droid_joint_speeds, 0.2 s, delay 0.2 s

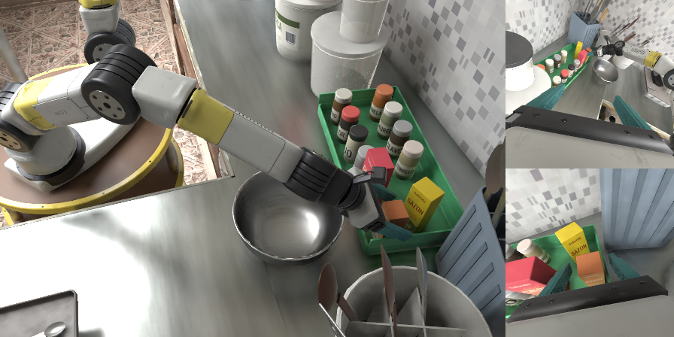R joints -12 55 -5 61 41 27 119, 906 57 100, 61 45 -65, 60 -80 0, 84. L joints 35 -5 -16 100 46 85 94, 454 358 366, 58 -54 -61, -54 -82 21, 110. Camera 892 -503 846, -32 55 -77, 87 49 -1

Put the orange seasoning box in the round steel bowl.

[-0.01, 0.01, -0.01, -0.01, -0.01, 0.01, 0.01, 0.60, 0.00, 0.00, 0.00, 0.00, 0.00, 0.00, 0.00, 0.00]
